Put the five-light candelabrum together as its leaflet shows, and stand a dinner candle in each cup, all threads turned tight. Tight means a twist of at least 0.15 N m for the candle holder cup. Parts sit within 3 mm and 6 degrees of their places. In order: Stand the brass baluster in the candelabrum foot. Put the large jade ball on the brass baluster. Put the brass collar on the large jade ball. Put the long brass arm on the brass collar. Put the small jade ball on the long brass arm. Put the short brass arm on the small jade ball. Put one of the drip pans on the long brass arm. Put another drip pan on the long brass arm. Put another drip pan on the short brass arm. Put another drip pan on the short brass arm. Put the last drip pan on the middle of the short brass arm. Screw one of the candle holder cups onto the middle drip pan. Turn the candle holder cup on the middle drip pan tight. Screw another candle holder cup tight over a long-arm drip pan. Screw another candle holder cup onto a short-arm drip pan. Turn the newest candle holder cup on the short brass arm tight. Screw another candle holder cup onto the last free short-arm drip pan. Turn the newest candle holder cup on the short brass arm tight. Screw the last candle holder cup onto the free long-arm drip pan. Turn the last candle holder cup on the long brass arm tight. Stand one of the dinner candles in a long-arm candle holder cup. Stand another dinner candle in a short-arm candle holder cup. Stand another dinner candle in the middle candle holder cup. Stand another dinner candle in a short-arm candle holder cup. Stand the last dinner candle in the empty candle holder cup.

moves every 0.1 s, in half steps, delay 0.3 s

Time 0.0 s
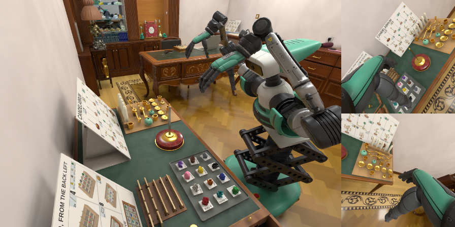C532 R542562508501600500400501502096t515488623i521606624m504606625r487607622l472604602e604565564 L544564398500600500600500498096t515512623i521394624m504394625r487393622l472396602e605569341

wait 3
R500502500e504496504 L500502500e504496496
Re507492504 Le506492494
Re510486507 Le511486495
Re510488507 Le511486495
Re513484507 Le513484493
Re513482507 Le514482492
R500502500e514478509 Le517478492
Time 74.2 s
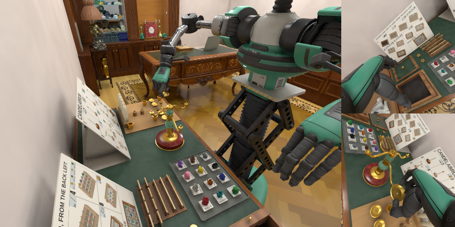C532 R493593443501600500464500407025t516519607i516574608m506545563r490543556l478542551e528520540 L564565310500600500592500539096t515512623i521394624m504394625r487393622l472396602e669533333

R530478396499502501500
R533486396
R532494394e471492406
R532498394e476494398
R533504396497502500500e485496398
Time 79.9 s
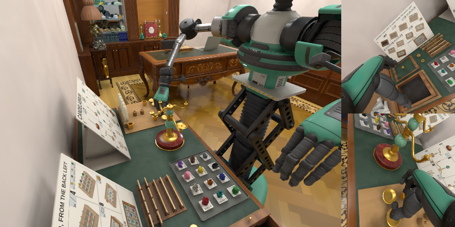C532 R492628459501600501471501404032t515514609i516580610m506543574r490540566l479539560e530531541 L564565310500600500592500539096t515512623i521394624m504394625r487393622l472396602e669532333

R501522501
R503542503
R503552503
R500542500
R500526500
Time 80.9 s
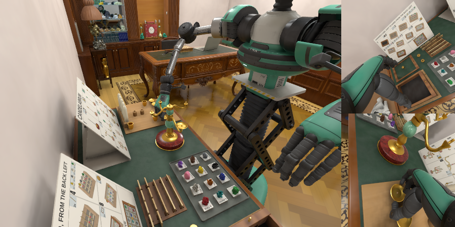C532 R492639459500600501471501404032t515514609i516580610m506543574r490540566l479539560e528535538 L564565310500600500592500539096t515512623i521394624m504394625r487393622l472396602e669532333

Rt501508497i501492498
Rt500501500i500499500l500500499
Rt500505498i500495498m500500498r500500498l500500498
Rt501504499i501495499m499500500r499500500l500500499
Rt501504499m500500501
Rt500500499i500498499m500500501r500500501l500500501
Rt499503499i500496498m500500498r500500498l500500499
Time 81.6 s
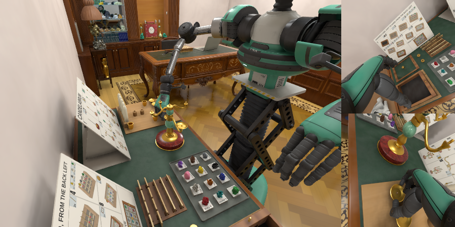C532 R492638459500600501471501404024t516520607i516574608m506543573r490540565l479539559e528535538 L564565310500600500592500539096t515512623i521394624m504394625r487393622l472396602e669532333

Rt500506498i501493497m500500497r500500497l501500497
Rt500507498m500500497
R500498500t500507498m500500497r500500497l501501497
R500492500m500500497r500500497
R500480500m500500497l500500498
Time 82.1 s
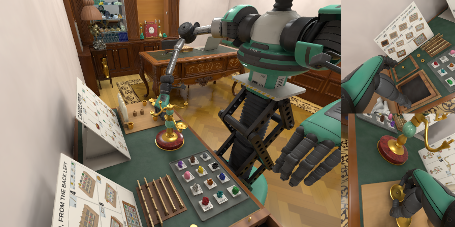C532 R492638459500600501471501404024t516519607i516574607m506543572r490540563l479539557e528535538 L564565310500600500592500539096t515512623i521394624m504394625r487393622l472396602e669532333

R500458500m500500497r500500497l500500498
R500434500
R499410499m500500497r500501497l500501498e519462531
R499398499e522462532
R499392493m500500497r500501498l500501498e524468530
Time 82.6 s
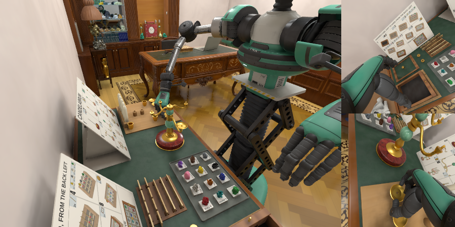C532 R492631459500600500471500404024t516519607i517574607m506543567r490540559l479540553e530532541 L564565310500600500592500539096t515512623i521394624m504394625r487393622l472396602e669532333

R496392487e519474523
R493396473e504478504
R488402459m500502499r500501499l500501500e490478490
R485416442500500500500e475474474
R481432432500502500500
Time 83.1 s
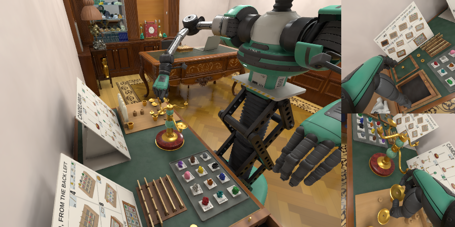C532 R491604456500600500471500404024t516519607i517574607m506543563r490541557l478541551e535524547 L564565310500600500592500539096t515512623i521394624m504394625r487393622l472396602e669532333

R483458436r499501499
R487480449
R493496473
R499500490
R500500500
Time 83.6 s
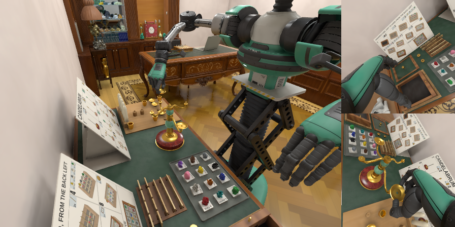C532 R487589441500600500470500405025t516519607i517574607m506545563r490542556l478542551e527519539 L564565310500600500592500539096t515512623i521394624m504394625r487393622l472396602e669532333

R500500500497500500500
hold
R500500500
R500502500
R501524501
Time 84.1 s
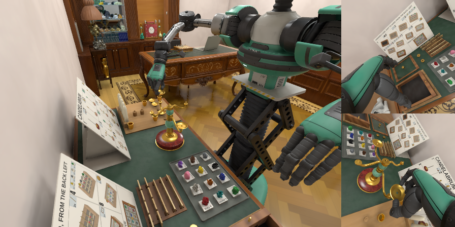C532 R487589440500600499470499405025t516519607i517574607m506545563r489543556l478542551e526520538 L564565310500600500592500539096t515512623i521394624m504394625r487393622l472396602e669532333

R501546501
R501550501
R499538501
R499528501
R500522500
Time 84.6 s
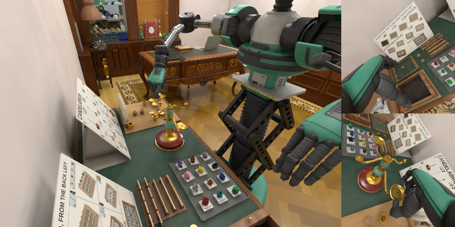C532 R487597440501600499470499405025t516519607i517574607m506545563r489543556l478542551e526522536 L564565310500600500592500539096t515512623i521394624m504394625r487393622l472396602e669532333

R501512499
hold
hold
Rt500505499i501494499
Rt500502500i500498500
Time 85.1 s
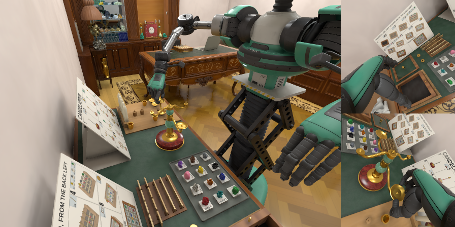C532 R487601440500600499470499405025t516519607i517574607m506545563r489543556l478542551e525524535 L564565310500600500592500539096t515512623i521394624m504394625r487393622l472396602e669532333

Rt500499500i500501500
Ri500502500
Rt499498500
Rt500497501i500503500
Rt500496502i499504502m500499504r500500503l501498502
Rt500497502i499504502m500498507r500499504l500499503
Rm500498507r500498507l501498505
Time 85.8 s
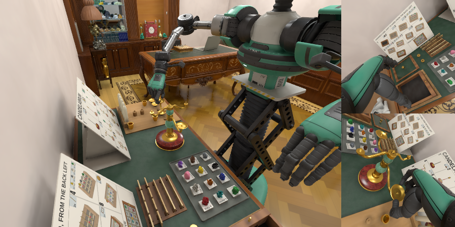C532 R487601440500600499470499405028t516518607i517575608m506545563r489543556l478542551e525524535 L564565310500600500592500539096t515512623i521394624m504394625r487393622l472396602e669532333

Rm500500506l500500504
R500496503m500500505r500500504l501500502
R500476511r500500502l500500502
R498460524500498500500r500500502
R496466559500492500500l500500502e535488547
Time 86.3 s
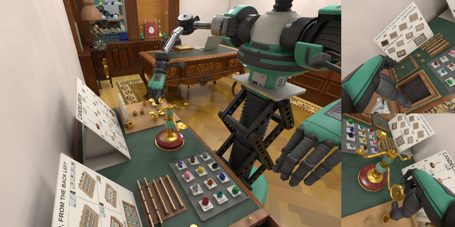C532 R487601440500600499470499405032t516514609i516580610m506543571r490541563l478540556e525524536 L564565310500600500592500539096t515512623i521394624m504394625r487393622l472396602e669532333

R496490593500486500500r500500502l501500501
R495522607501484499500
R495550602501484499500l501499501
R496574585501486499500
R497590566501490499500
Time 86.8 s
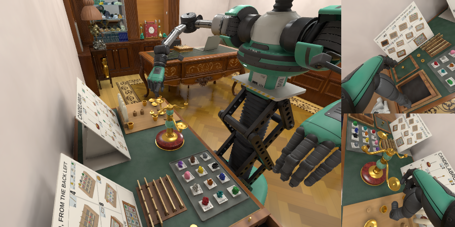C532 R486596454500600499476499403032t516514609i516580610m506543574r490541566l478540559e534523547 L564565310500600500592500539096t515512623i521394624m504394625r487393622l472396602e669532333

R499602542500494500500
R500604523
R501586510e481524477
R500560503e483516480
R500530500e489506488
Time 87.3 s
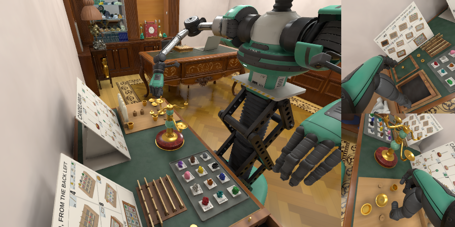C532 R485617472501600500485500401032t516514609i516580610m506543574r490541566l479539560e536530548 L564565310500600500592500539096t515512623i521394624m504394625r487393622l472396602e669532333

hold
hold
hold
hold
hold
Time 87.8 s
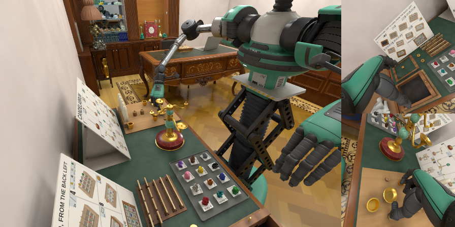C532 R485628473500600500485500401032t516514609i516580610m506543574r490541566l479539560e534532546 L564565310500600500592500539096t515512623i521394624m504394625r487393622l472396602e669532333

R503522500
R504542499
R506552500
R500544500
R499526501
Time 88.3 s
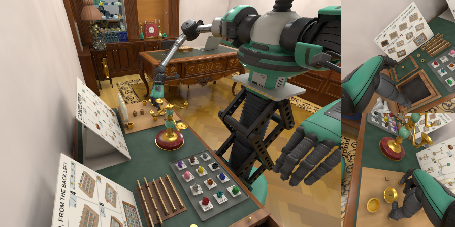C532 R486633473500600500485500401032t516514609i516580610m506543574r490541566l479539560e533534544 L564565310500600500592500539096t515512623i521394624m504394625r487393622l472396602e669532333

R500510500
hold
hold
hold
R501500501
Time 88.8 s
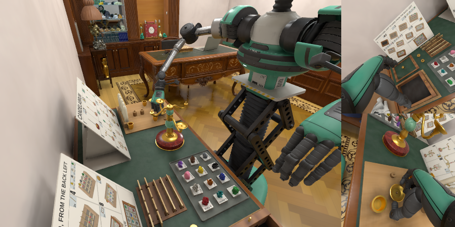C532 R486639473500600500485500401032t516514609i516580610m506543574r490541566l479539560e532537542 L564565310500600500592500539096t515512623i521394624m504394625r487393622l472396602e669532333

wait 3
Rt501505498i501495498
hold
Rt500504498
Rt500502499i500495500
Rt500500499i500499499
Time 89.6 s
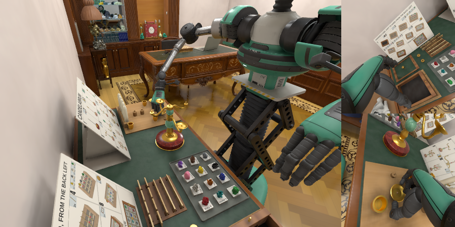C532 R486639473500600500485500401027t516518608i516576608m506543574r490541566l479539560e532537543 L564565310500600500592500539096t515512623i521394624m504394625r487393622l472396602e669532333

Rt500503499i500497499m500500499r500500499l500500499
Rt500504499i501497498m500500497r500500497l500500498
Rt500505499i501495499l501500497
R501496499t500506499m500500497r500500497
R501488499i501494498m500500497r500500497l501501497
